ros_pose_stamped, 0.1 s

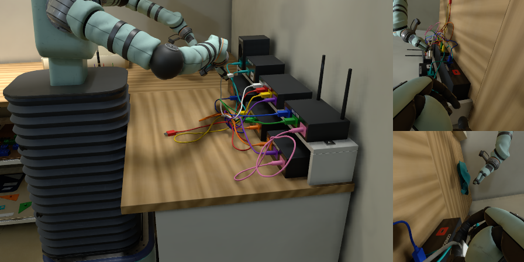R 544 -12 119, 48 18 -86, -11 98 14, 0, tips 14 31 90, 18 44 91, 5 37 53. L 508 347 118, 61 5 -79, -9 100 0, 8, tips 14 -25 90, 15 -54 92, 6 -37 62. Base. Camera 258 -1318 531, 12 90 -43, 99 -14 -2
right_pose: {position: {x: 0.5437, y: -0.0118, z: 0.1189}, orientation: {x: -0.033, y: 0.964, z: 0.083, w: 0.251}}
right_gripper: {position: 0.0000}
right_thumb: {thumb_x: 0.0138, thumb_y: 0.0308, thumb_z: 0.0903}
right_index: {index_x: 0.0177, index_y: 0.0436, index_z: 0.0915}
right_middle: {middle_x: 0.0053, middle_y: 0.0374, middle_z: 0.0529}
left_pose: {position: {x: 0.5083, y: 0.3466, z: 0.1185}, orientation: {x: -0.043, y: 0.945, z: 0.014, w: 0.324}}
left_gripper: {position: 0.0076}
left_thumb: {thumb_x: 0.0144, thumb_y: -0.0253, thumb_z: 0.0904}
left_index: {index_x: 0.0146, index_y: -0.0541, index_z: 0.0917}
left_middle: {middle_x: 0.0055, middle_y: -0.0368, middle_z: 0.0621}
base: {forward: 0.0000, left: 0.0000, turn_left: 0.000}

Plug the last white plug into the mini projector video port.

right_pose: {position: {x: 0.5715, y: -0.0265, z: 0.1225}, orientation: {x: 0.029, y: 0.963, z: 0.076, w: 0.258}}
right_gripper: {position: 0.0002}
right_thumb: {thumb_x: 0.0153, thumb_y: 0.0398, thumb_z: 0.0858}
right_index: {index_x: 0.0172, index_y: 0.0355, index_z: 0.0865}
right_middle: {middle_x: 0.0053, middle_y: 0.0374, middle_z: 0.0528}
left_pose: {position: {x: 0.5085, y: 0.3470, z: 0.1182}, orientation: {x: -0.043, y: 0.945, z: 0.015, w: 0.324}}
left_gripper: {position: 0.0074}
left_thumb: {thumb_x: 0.0143, thumb_y: -0.0254, thumb_z: 0.0904}
left_index: {index_x: 0.0147, index_y: -0.0543, index_z: 0.0916}
left_middle: {middle_x: 0.0055, middle_y: -0.0368, middle_z: 0.0615}
base: {forward: 0.0001, left: 0.0000, turn_left: 0.000}
